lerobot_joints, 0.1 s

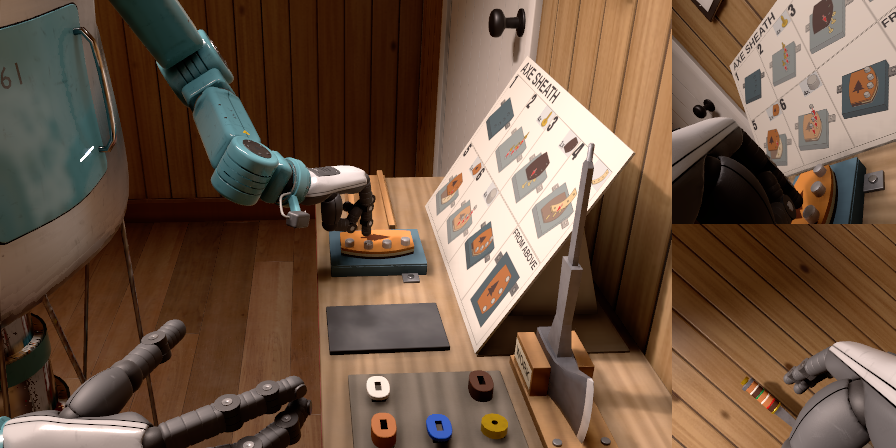R joints -22 41 -3 116 7 15 119, 415 -239 253, 45 89 9, 89 -45 5, 96, tips 15 -12 123, 21 106 124, 4 106 125. L joints 12 42 -55 114 -31 -101 108, 386 330 66, 31 31 -90, -55 -72 -43, 0, tips 21 -44 80, 18 -46 124, 6 -44 74. Torso joints 356. Base. Camera 584 -595 552, -22 86 -45, 97 25 -1
{"right_j1.pos": -21.9, "right_j2.pos": 41.2, "right_j3.pos": -2.9, "right_j4.pos": 116.1, "right_j5.pos": 6.8, "right_j6.pos": 15.3, "right_j7.pos": 118.5, "right_grip.pos": 100, "right_thumb_x.pos": 15.0, "right_thumb_y.pos": -12.0, "right_thumb_z.pos": 123.1, "right_index_x.pos": 21.2, "right_index_y.pos": 105.6, "right_index_z.pos": 124.3, "right_middle_x.pos": 4.0, "right_middle_y.pos": 106.3, "right_middle_z.pos": 125.3, "left_j1.pos": 12.1, "left_j2.pos": 42.0, "left_j3.pos": -55.4, "left_j4.pos": 113.9, "left_j5.pos": -31.4, "left_j6.pos": -100.9, "left_j7.pos": 108.2, "left_grip.pos": 0, "left_thumb_x.pos": 20.7, "left_thumb_y.pos": -44.1, "left_thumb_z.pos": 80.2, "left_index_x.pos": 17.5, "left_index_y.pos": -46.0, "left_index_z.pos": 123.7, "left_middle_x.pos": 6.1, "left_middle_y.pos": -43.6, "left_middle_z.pos": 74.2, "t1.pos": 355.5, "forward.pos": 0.0, "left.pos": 0.0, "turn_left.pos": 0.0}

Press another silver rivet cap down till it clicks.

{"right_j1.pos": -21.9, "right_j2.pos": 41.1, "right_j3.pos": -2.9, "right_j4.pos": 116.1, "right_j5.pos": 6.8, "right_j6.pos": 15.4, "right_j7.pos": 118.5, "right_grip.pos": 100, "right_thumb_x.pos": 15.0, "right_thumb_y.pos": -12.0, "right_thumb_z.pos": 123.1, "right_index_x.pos": 21.2, "right_index_y.pos": 105.6, "right_index_z.pos": 124.3, "right_middle_x.pos": 4.0, "right_middle_y.pos": 106.3, "right_middle_z.pos": 125.3, "left_j1.pos": 12.1, "left_j2.pos": 42.2, "left_j3.pos": -55.3, "left_j4.pos": 114.1, "left_j5.pos": -31.3, "left_j6.pos": -101.0, "left_j7.pos": 108.1, "left_grip.pos": 0, "left_thumb_x.pos": 21.4, "left_thumb_y.pos": -44.8, "left_thumb_z.pos": 80.3, "left_index_x.pos": 17.6, "left_index_y.pos": -47.6, "left_index_z.pos": 124.1, "left_middle_x.pos": 6.1, "left_middle_y.pos": -43.6, "left_middle_z.pos": 74.1, "t1.pos": 355.7, "forward.pos": -0.2, "left.pos": 0.1, "turn_left.pos": 0.0}
